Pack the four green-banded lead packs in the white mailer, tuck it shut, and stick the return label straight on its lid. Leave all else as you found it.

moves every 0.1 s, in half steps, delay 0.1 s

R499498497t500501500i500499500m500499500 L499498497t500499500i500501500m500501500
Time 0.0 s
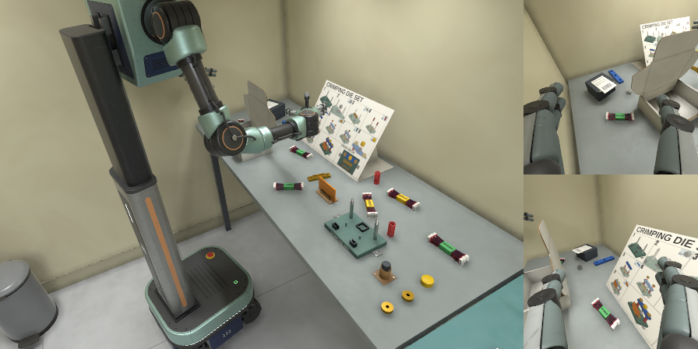C534 R531643568506520598600496495126t500425646i512574647m488574647e465616464 L425640672593537507503511401126t500575645i512426647m488426647e314584624

R492504494494508504500t500509500i500491500m500491500 L506502492507506503500t500491500i500509500m500509500
R481512489484518510500t500512500i500488500m500488500 L516508485515516509500t500488500i500512500m500512500
R473518483476526513500t500511499i500489499m500489499 L523512480522524515500t500489500i500511500m500511500
R469518481473530516500t500508499i500490499m500490499 L525514479526528519500t500492500i500511500m500511500
R468518478472532518500t500506500i500489500m500489500 L527516480527530522500t500494500i500511500m500511500
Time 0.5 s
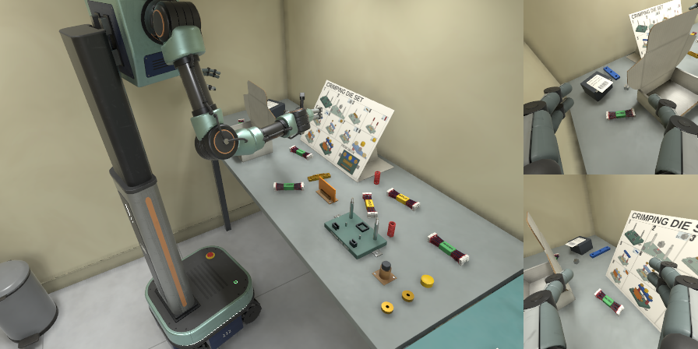C534 R527647565517533593598502481105t500438646i512560647m488560647e459616461 L429643669590543500489523403107t500562646i512439647m488439647e316588623

R470518475474534519500t500506500i500488500m500488500 L530518483527530522500t500494500i500511500m500511500
R471518471473536520500t500506500i500488500m500488500 L533520487525532523500t500494500i500511500m500511500
R470514464472538522500t500507500i500488500m500488500 L535520492525534527500t500493500i500511500m500511500
R469512457473542525500t500508500i500488500m500488500 L538522498526536530500t500492500i500511500m500511500
R470512451473546525500t500509500i500495500m500495500 L541522502526540530500t500492500i500510500m500510500
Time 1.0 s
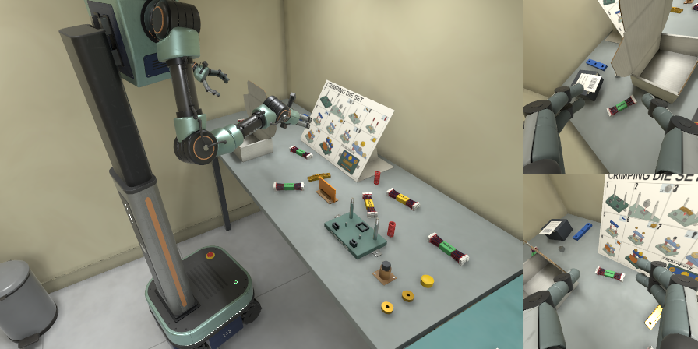C534 R520652558535559573586510450078t500448646i512543647m488543647e444617459 L437649665577562488456538419080t500553646i512456647m488456647e329599622

R471510449475546526500t500509500i500495500m500495500 L541522506523540531500t500491500i500505500m500505500
R472508447475546526500t500509500 L541518512521542532500t500491500i500503500m500503500
R474508446477546527500t500504500i500499500m500499500 L539514516518540533500t500491500
R474506446479548526500t500505499i500493499m500493499 L539508520518542533500t500497499i500506499m500506499
R473504445480550524500t500501500i500499500m500499500 L538506522516542532500t500499500i500501500m500501500
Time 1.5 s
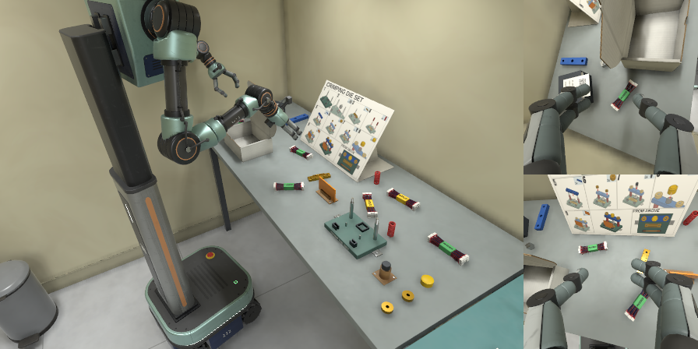C534 R513655544543581541555512417060t500459646i512537647m488537647e431619466 L447655668551583477421534448059t500539646i512463647m488463647e359609624

R474504446481550522500t500506500i500496500m500496500 L533502520513536528500t500498500
R475504444484550521500t500502500i500502500m500502500 L525502516511530525500i500498500m500498500
R478502452485544517500i500502500m500502500 L514500509507518514500
R482502458488538516500 L504498502504508506500
R488500474493522510500 L496498498
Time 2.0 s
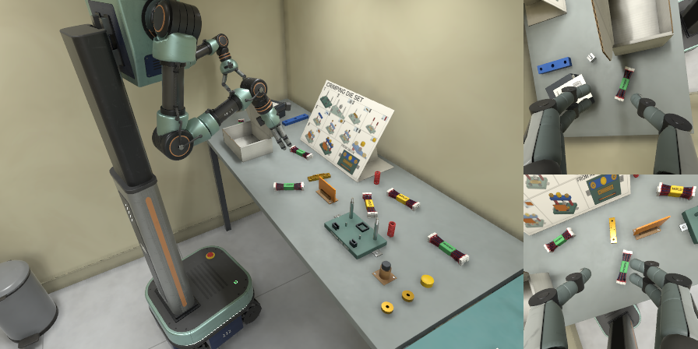C534 R506657530537592510514505401055t500463645i512535646m488535646e424619475 L454656673527593475406520474056t500537646i512464647m488464647e385604628

R494500489496508505500
hold
R500500500500500500500
hold
hold
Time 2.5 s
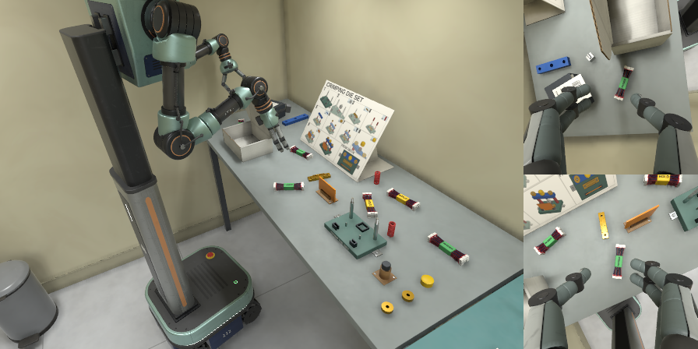C534 R505657528535594505507503400056t500463645i512536646m488536646e424620476 L454656673526593475405520474056t500537646i512464647m488464647e385604628

hold
R499498497 L497496496
R497498496 L497496496
L497496496
R499498497
hold
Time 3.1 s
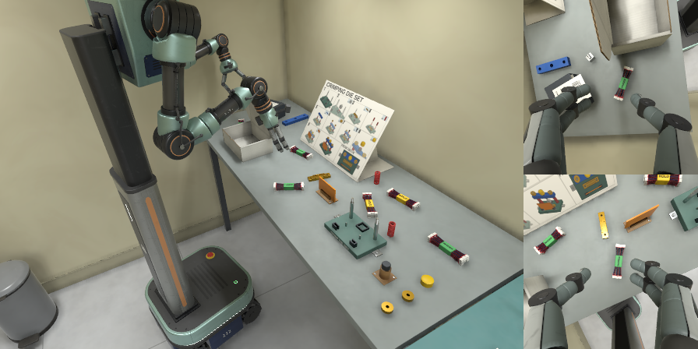C534 R505657528535594505507503400056t500463645i512536646m488536646e424620476 L453656673526593475405520474056t500537646i512464647m488464647e385604628

hold
R499502497 L499500497
R499512497e502514501 L499510497e502512501
R499528497e502530501 L499526497e502530501
R499542497e502542501 L499542497e502542501
R500552500e500544500 L501552498e503542499
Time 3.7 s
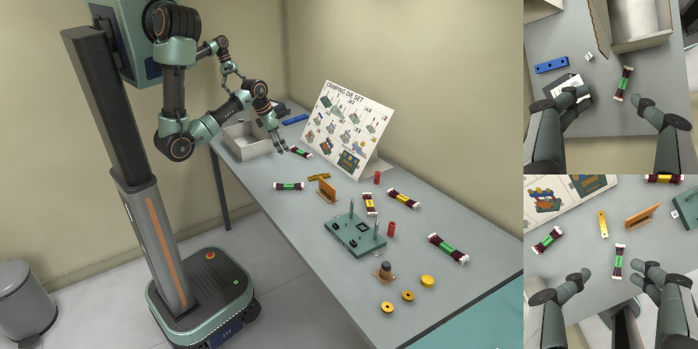C534 R505660528535594505507503400056t500463645i512536646m488536646e424623476 L453659673526593475405520474056t500537646i512464647m488464647e385607628

R498550499e500542500 L499550497e503542499
R499546497e500542500 L499544497e502542501
R499538497e502542501 L498536499e502540501
R499540497e502544501 L498538499e502542501
R499536497e501544503 L499536497e502542501
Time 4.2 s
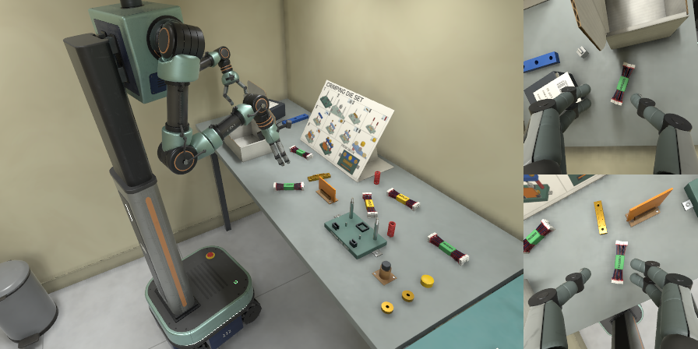C534 R505673528535594505507503400056t500463645i512536646m488536646e424634476 L453672673526593475405520474056t500537646i512464647m488464647e385618627

R499530497e503546504 L499530497e501542503
R498516499e503532504 L499514497e501528503
hold
hold
hold
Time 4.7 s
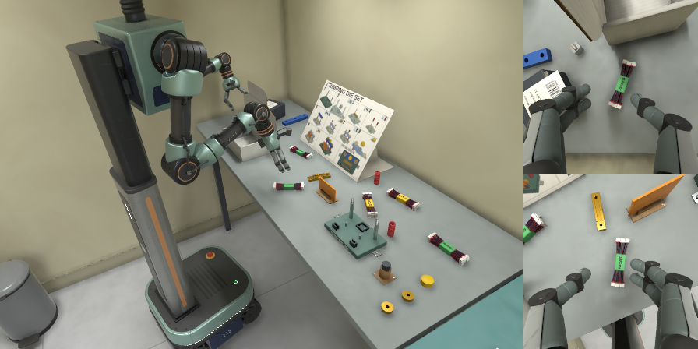C534 R505679528535594505507503400056t500463645i512536646m488536646e424642476 L453678673526593475405520474056t500537646i512464647m488464647e385627628

R499500497
L499500497
R499516493498508504500 L500510496504506506500
R497534488497516507500 L499520493507514512500
R499544484497520507500 L500532491510522520500
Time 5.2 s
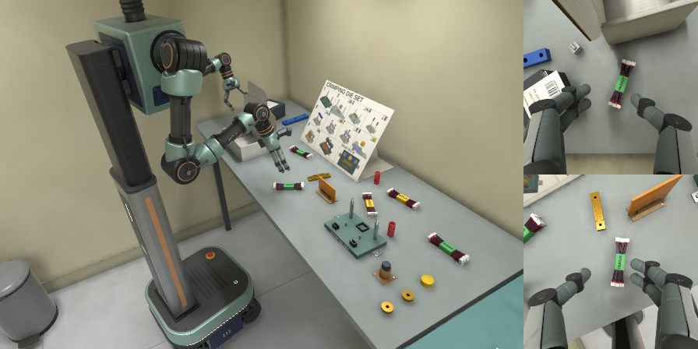C534 R505680527534594504505503400056t500463645i512536646m488536646e425642476 L453679672525594476405519476056t500537646i512464647m488464647e386627627

R499542484497520507500 L501540489512528526500
R498528490497512505500 L501536489511526523500
R498510495 L500526491509520518500
R496500498500502500500 L498516495507512510500
hold
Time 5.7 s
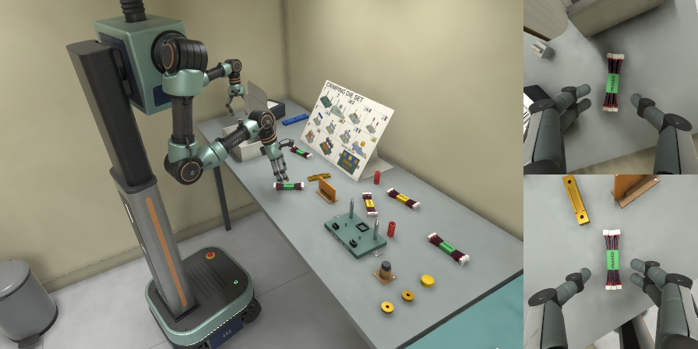C534 R505689525529596498492500400056t500463645i512536646m488536646e426643476 L453688671502598481400502497056t500537646i512464647m488464647e396625624

hold
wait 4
L498498499
hold
hold
R507528494t500502500i500498500m500498500 L500526491502502501500t500497500i500502500m500502500
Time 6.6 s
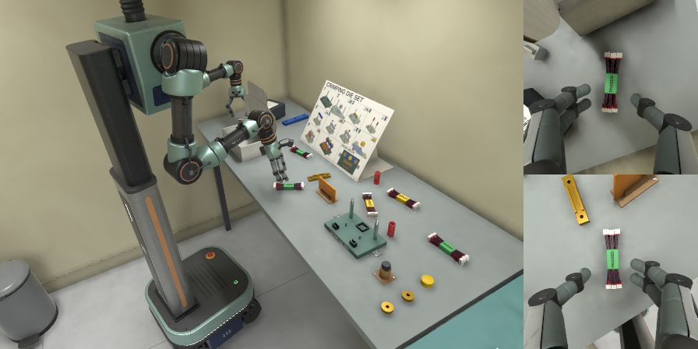C534 R504689525529596498491500400056t500463645i512536646m488536646e426643476 L453689671501598482400500499056t500537646i512464647m488464647e397625624

R515556492500502500500t500505500i500495500m500495500 L499554484501504503500t500495500i500505500m500505500
R518564491 L500566480t500495500
R516552494t500505500i500495500m500495500 L502552486t500494500i500505500m500505500
R508530497t500505500i500495500m500495500 L500530491t500494500i500505500m500505500
R501510498t500505500i500495500m500495500 Lt500494500i500505500m500505500
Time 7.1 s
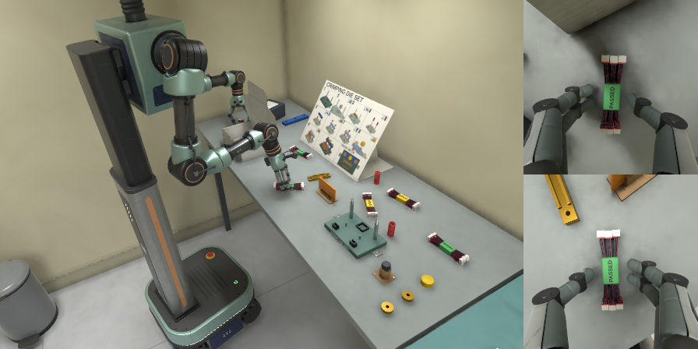C534 R508701523529596497490500400045t500468645i512530646m488530646e430643474 L453702667499598482400499501045t500531646i512469647m488469647e400625622

Rt500505500i500495500m500495500 Lt500494500i500505500m500505500
Rt500505500i500495500m500495500 Lt500494500i500505500m500505500
Rt500505500i500496500m500496500 L498498499t500494500i500505500m500505500
Rt500504500i500496500m500496500 Lt500494500i500505500m500505500
Rt500504500i500496500m500496500 Lt500494500i500505500m500505500
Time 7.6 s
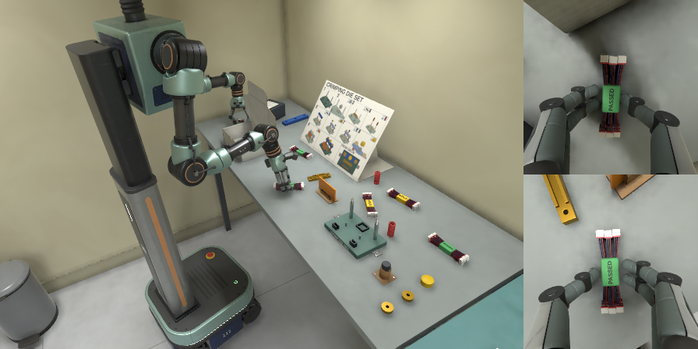C534 R508702523529596497490500400030t500476645i512523646m488523646e430643473 L453702667499598483400499501028t500521646i512477647m488477647e400625622

Rt500504500i500496500m500496500 Lt500494500i500505500m500505500
Rt500504500i500496500m500496500 Lt500499499i500502500m500502500
Rt500504500i500496500m500496500 Lt500493497i500504498m500504498
Rt500501500i500499500m500499500 Lt500487495i500509497m500509497
R500494500t500506498i500496499m500496499 L498494499t500482493i500512496m500512496
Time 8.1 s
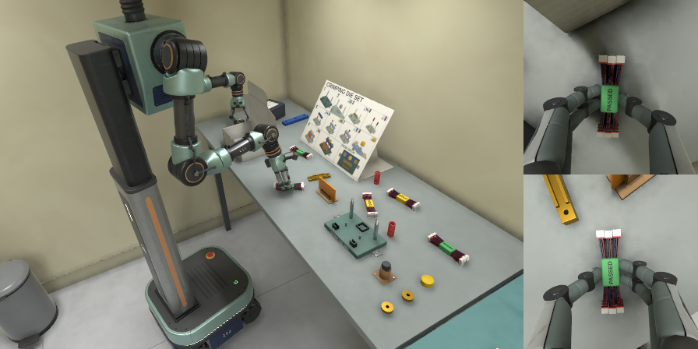C534 R508702523529596497490500400022t500480646i512519647m488519647e430643473 L453702667499598483400499501021t500518646i512480646m488480646e400625622

R498474499t500512495i500491497m500491497 L498472499t500484493i500512496m500512496
R498448499t500516493i500488495m500488495 L498446499t500484493i500513496m500513496
R496422498t500515494 L498422499
R496410498t500515494i500487496m500487496 L498410499
R496416498i500488496m500488496 L500414500
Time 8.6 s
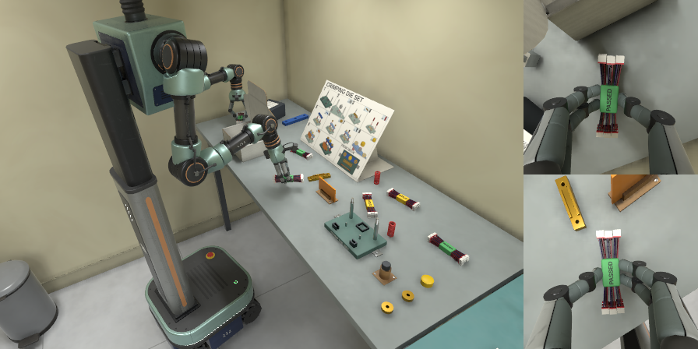C534 R508690523529596497490500400020t500482645i512518646m488518646e431643473 L453690668499599483400499501020t500516645i512480646m488480646e397626621

R496434498 L501432498
R498462499 L499462497
hold
L498498499
hold
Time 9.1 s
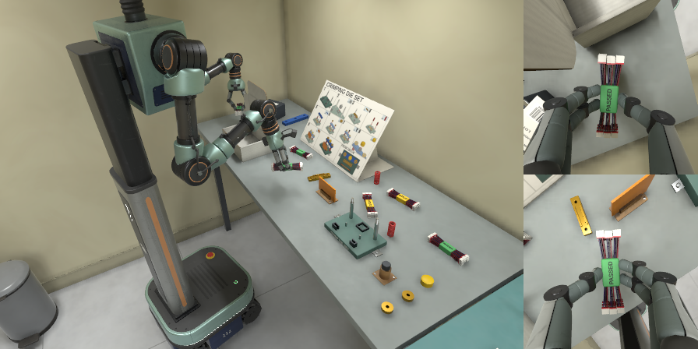C534 R508678523529596497490500400020t500482645i512518646m488518646e433643474 L453679668499598483400499501020t500516645i512480646m488480646e396626622

R498496499500498500500 L495498497499498497500
R496482498500488500500 L471502482496486494500
R496466498500478500500 L443508462493470492500
R495460497501474498500 L423508438489460490500
R494464499501478498500 L422500422489456490500
R496478500500486500500 L431492406491456496500
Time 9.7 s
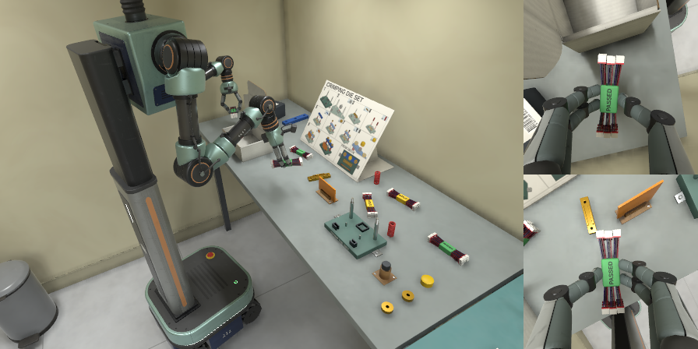C534 R507673524529596501503500400020t500482645i512518646m488518646e435643471 L444680661508597479402504483020t500516645i512480646m488480646e381633619

L444486399492458498500
L450488395495458502500
L447494396496456505500
L444502399496454505500
L440508401498452504500
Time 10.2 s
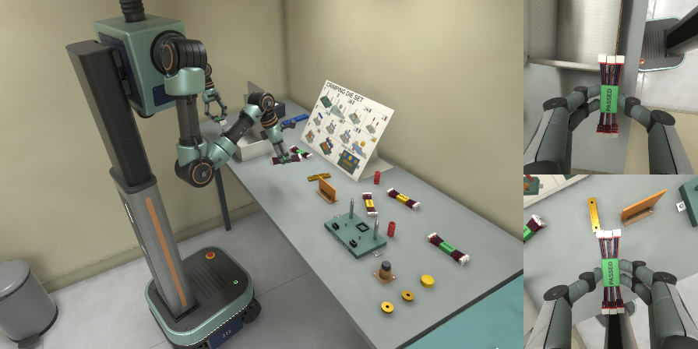C534 R507671524529596503509500400020t500482645i512518646m488518646e436643471 L428678635517596480416503446020t500516645i512480646m488480646e354640604

L435516403499448506500
L433522407501446507500
L431528406501444507500
L435526412502446505500
L441524424502452505500
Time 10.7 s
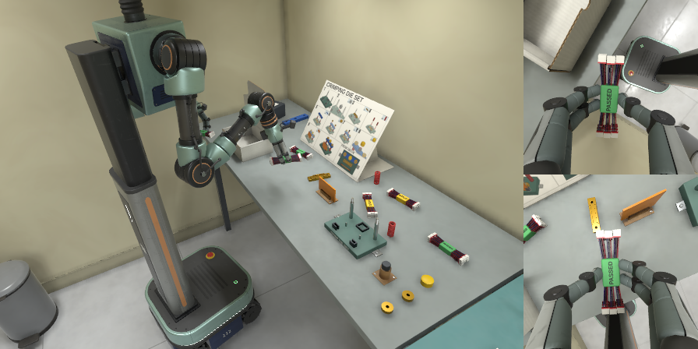C534 R507671524529596503509500400020t500482645i512518646m488518646e436643471 L412683611520597489450500414020t500516645i512480646m488480646e333638576

L452518442502462505500
L473510468500480504500
hold
L499500502500500500500
hold
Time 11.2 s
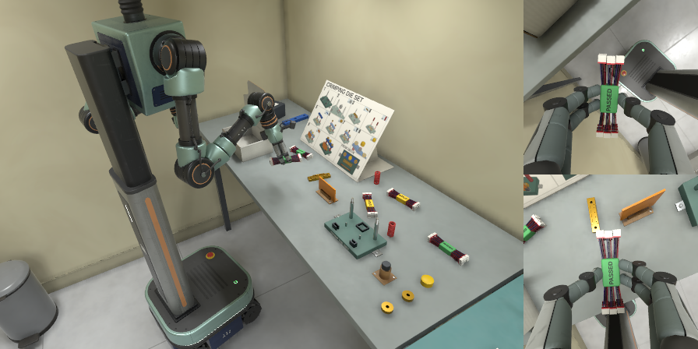C534 R507671523529596503509500400020t500482645i512518646m488518646e436643471 L402687598519598495475500403020t500516645i512480646m488480646e328630552

hold
B500501501
B500507505
B499519515
B498534526
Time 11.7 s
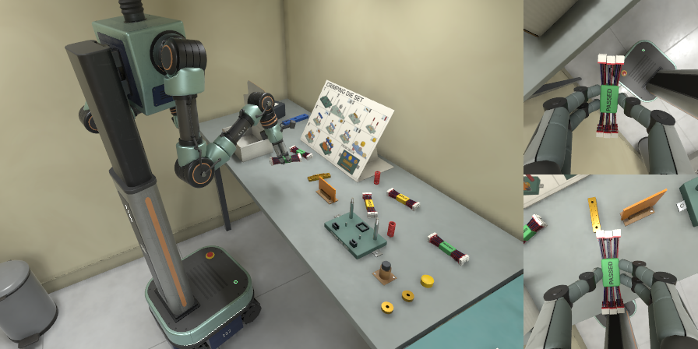C534 R507671525529596503510500400020t500482645i512518646m488518646e436643472 L401687599519598496476500403020t500516645i512480646m488480646e327630553

L492502507 B497547535
B497556541
Lt500485494 B497561545
B496563547
B495562547
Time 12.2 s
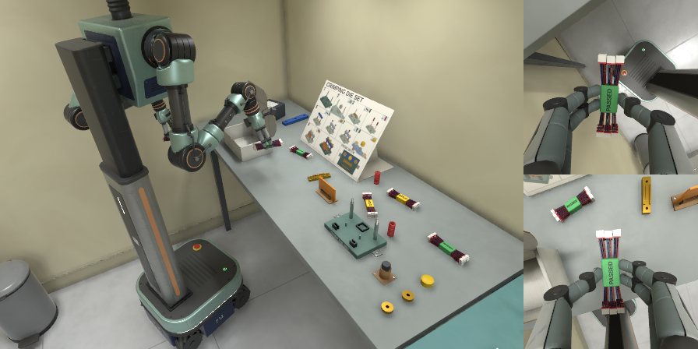C534 R487670558529596506522500403020t500482645i512518646m488518646e425643496 L373687618519598498488500401020t500516645i512480646m488480646e306629562

B496556543
B497546536
B498536529
B499522518
hold
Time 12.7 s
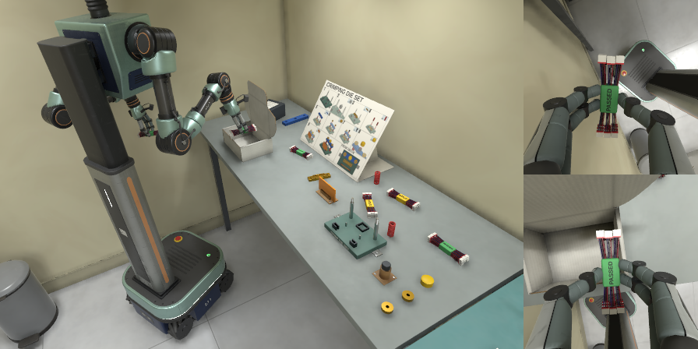C534 R461670591528595510536499407020t500482645i512518646m488518646e409643520 L340687634520598500503500400020t500516645i512480646m488480646e282630569

hold
R509502500 B500500500
R511504525502492501500
R513510552500486500500
R522534557500488500500
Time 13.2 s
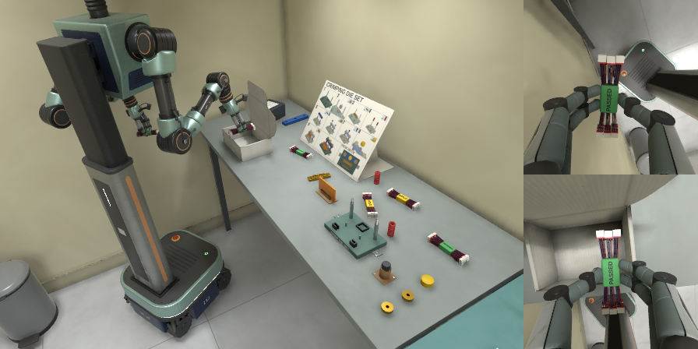C534 R462671595527596512539501408020t500482645i512518646m488518646e408643524 L339687633519598501504501400020t500516645i512480646m488480646e280630569

R533560547500492500500
R531578523
R520584509
R508582502
R502574501
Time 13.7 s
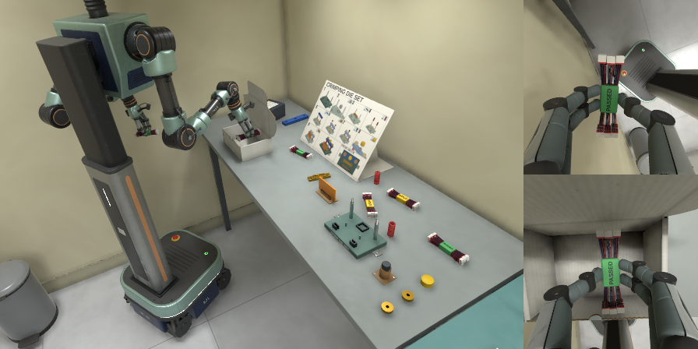C534 R468687605526596513545500411020t500482645i512518646m488518646e411644531 L338687634519598501504500400020t500516645i512480646m488480646e280630569

R500558500
R500542500500498500500
R500524500
hold
hold
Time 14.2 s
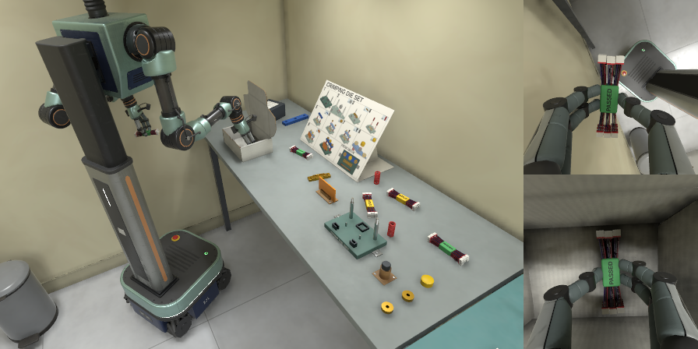C534 R468701605526596513546500411020t500482645i512518646m488518646e410644531 L338687634520598501504500400020t500516645i512480646m488480646e280630569

hold
R498500499t500511496i500491497m500490497 L512498499501494494500
R498502499t500504499i500497499m500497499 L524498496501486487500
R499500497t500499500i500501500m500501500 L529498494503484484500
R499492497t500498500i500502500m500502500 L527496495504486486500
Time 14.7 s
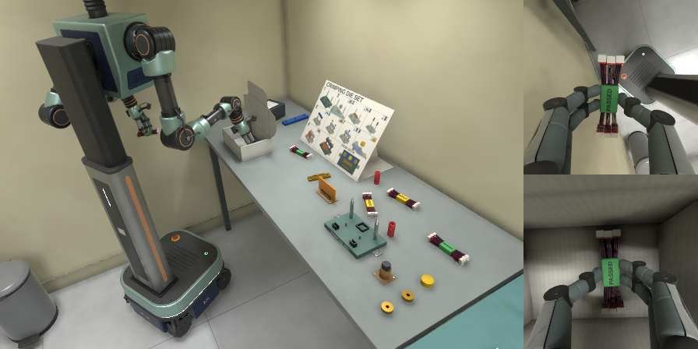C534 R468701605526596514546500411020t500481645i512518646m488519646e410644531 L340687634523597502509500400020t500516645i512480646m488480646e282629567

R492468498t500497500i500503500m500503500 L515498496502492492500
R487442499500502500500t500496500i500504500m500504500
R487414499t500488500i500512500m500512500
R491400496498500499500t500486500i500514500m500514500
R493406477496494498500
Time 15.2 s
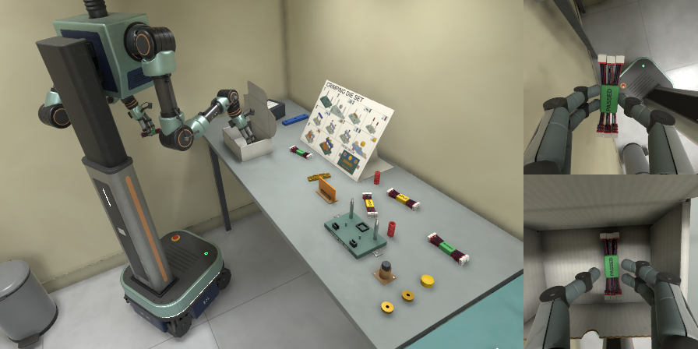C534 R466690605526596513545500411033t500474645i512525646m488525646e409644531 L344687634530595506515501401020t500516645i512480646m488480646e284628563

R499424451491490496500
R520454428483482494500 Lt500486494i500514495m500514495
R549478415477474492500t500499500
R566492411475470493500
R572492417473470496500
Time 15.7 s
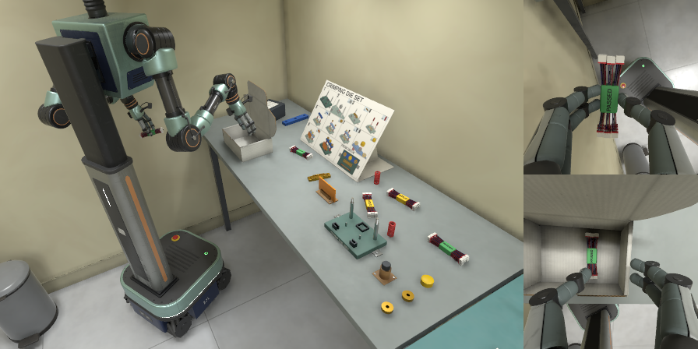C534 R470674591529595506556488418055t500464645i512535646m488536646e422641518 L344687634530595505515501401020t500517645i512480646m488480646e284628563

R579488426470472499500 L500498500
R585484436467472500500
R593478448465472504500
R597476457463470509500
R597482462465466513500
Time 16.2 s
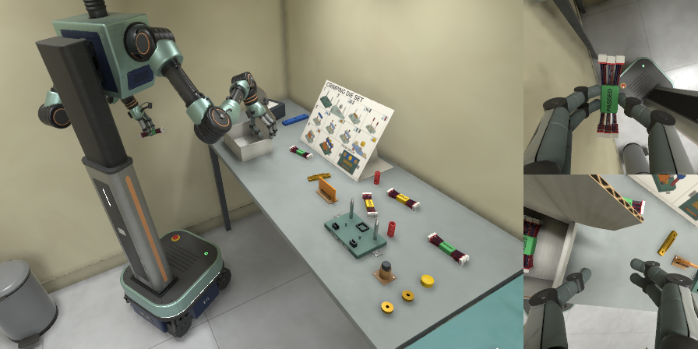C534 R492671572530595488575469442055t500463645i512536646m488536646e452621504 L344687633530595506515501401020t500517645i512480646m488480646e284628563

R595492463470460517500
R584502462475456519500
R575508462479454521500
R568512463482452520500
R564516466484450521500
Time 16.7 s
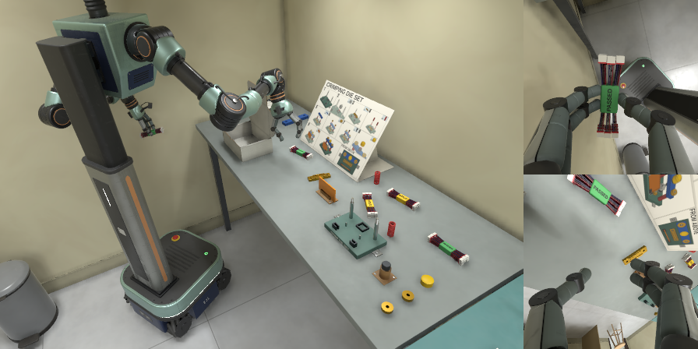C534 R515670562522594473594472480055t500463645i512536646m488536646e463614509 L344687633530595506515501401020t500517645i512480646m488480646e284628563

R560518466485452522500
R557518467487452523500
R548514472488458521500
R537512478491468515500
R519506487494482508500
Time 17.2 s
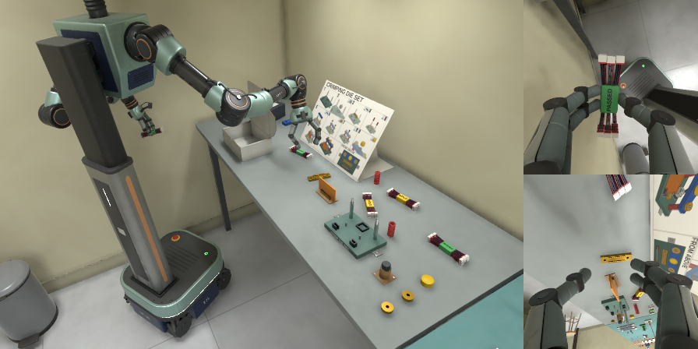C534 R531675553515594469597493524055t500463645i512536646m488536646e467614515 L344687633530595506515501401020t500517645i512480646m488480646e284628563

hold
hold
hold
hold
hold
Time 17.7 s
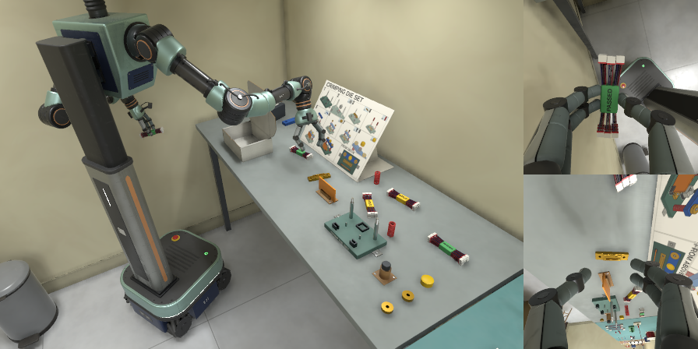C534 R534676552514594468595497531055t500463645i512536646m488536646e467614517 L344687633530595506515501401020t500517645i512480646m488480646e284628563

R497496501 L497500501
hold
R497494501
hold
R497496501
R497498501
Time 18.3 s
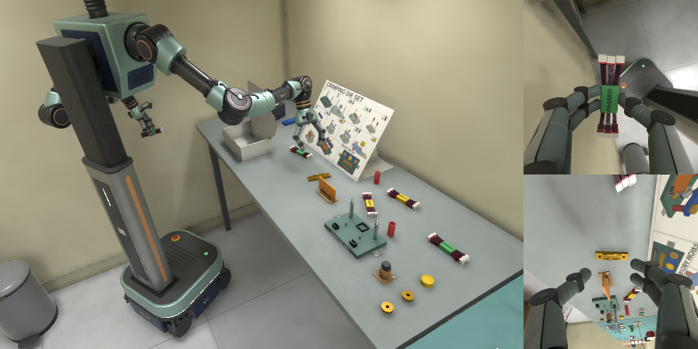C534 R534675552514594468595497531055t500463645i512536646m488536646e467614517 L344687634530595506515501401020t500517645i512480646m488480646e284628564

B499498500
B497493500
B494485500
B491477501
B488469501
B486461501
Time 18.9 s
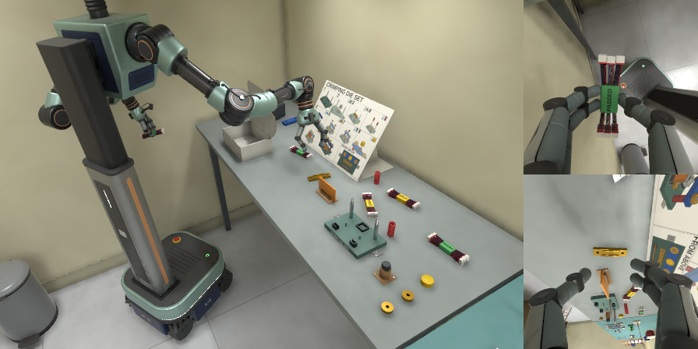C534 R537675548514593467595497531055t500463645i512536646m488536646e470614513 L347687629530595505515501401020t500517645i512480646m488480646e287628559

B483454501
B481449501
B478444501
B477439501
B476436501
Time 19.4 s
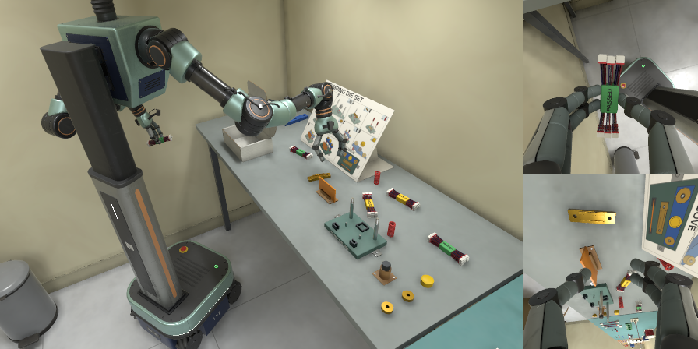C534 R552675527514594468595497532055t500463645i512536646m488536646e486614492 L362687608530595505516501401020t500517645i512480646m488480646e302628537

B475433501
B474433501
B473431501
B474433501
B475435501
